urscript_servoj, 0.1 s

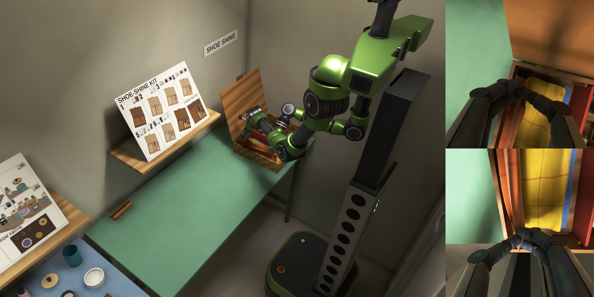R joints -12 -8 103 47 -85 100, 403 -54 952, 0 13 -99, 3 -99 -13, 0, tips 0 -5 141, 12 5 144, -12 7 144. L joints -28 18 73 18 -58 116, 599 -37 952, 29 18 -94, 20 -97 -12, 0, tips 0 5 141, 12 -6 143, -12 -5 144. Torso joints 808. Base. Camera -301 1261 2240, 48 -59 -66, -77 -63 0
servoj([-0.2070, -0.1398, 1.7956, 0.8157, -1.4915, 1.7517]) # right
rq_move(255) # right
set_thumb([0.000, -0.005, 0.141]) # right
set_index([0.012, 0.005, 0.144]) # right
set_middle([-0.012, 0.007, 0.144]) # right
servoj([-0.4833, 0.3092, 1.2754, 0.3190, -1.0119, 2.0278]) # left
rq_move(255) # left
set_thumb([0.000, 0.005, 0.141]) # left
set_index([0.012, -0.006, 0.143]) # left
set_middle([-0.012, -0.005, 0.144]) # left
set_torso([0.808])
set_base([0.000, 0.000, 0.0000])

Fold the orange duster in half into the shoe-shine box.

servoj([-0.1631, -0.1475, 1.7755, 0.8314, -1.5020, 1.6994]) # right
set_thumb([0.000, 0.010, 0.133]) # right
set_index([0.012, -0.010, 0.136]) # right
set_middle([-0.012, -0.007, 0.138]) # right
servoj([-0.5166, 0.3418, 1.2046, 0.2880, -0.9728, 2.0560]) # left
set_thumb([0.000, -0.010, 0.133]) # left
set_index([0.012, 0.007, 0.137]) # left
set_middle([-0.012, 0.008, 0.137]) # left
